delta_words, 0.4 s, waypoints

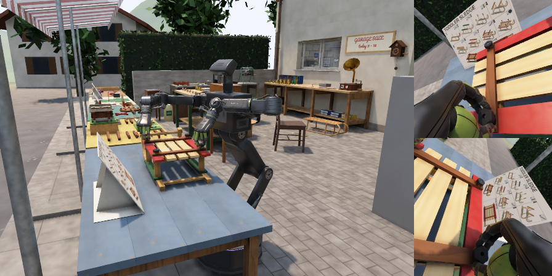R -346 413 1595, -1 100 0, -1 0 -100, 24, tips 15 27 124, 25 66 125, 7 66 125, -10 40 60, -21 40 54. L -31 410 1448, 0 100 1, 70 -1 72, 24, tips 16 -27 124, 23 -66 126, 5 -65 125, -10 -41 60, -21 -40 54. Base. Camera 592, 0 25 97, 100 0 0

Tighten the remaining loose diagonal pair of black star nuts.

R right 0 cw 39 close 15t504533486i497482493m499483492r500501497l500500498 L right 1 cw 37 close 15t502465485i497522492m500516493r500499497l500499498 B500500500
